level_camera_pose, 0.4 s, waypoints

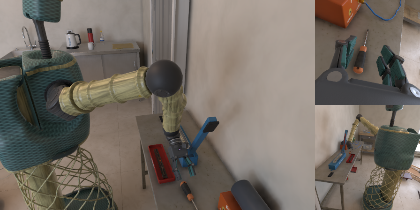R 129 774 741, 27 63 -73, -94 2 -34, 60. Base. Camera 884, 0 47 88, 100 0 0
R532694435527563427406502466060 B500500500

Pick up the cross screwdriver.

R533694435528563427406502466060
